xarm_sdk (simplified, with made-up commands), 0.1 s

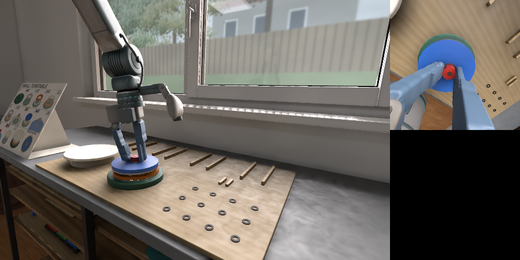R 472 -111 71, 4 -15 -99, 26 -95 15, 25. Camera 14 -411 251, 94 30 -19, 31 -95 3
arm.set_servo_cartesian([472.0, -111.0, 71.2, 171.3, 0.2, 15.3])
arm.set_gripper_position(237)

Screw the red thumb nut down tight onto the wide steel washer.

arm.set_servo_cartesian([472.1, -109.9, 72.0, 171.4, 0.1, 12.7])
arm.set_gripper_position(134)
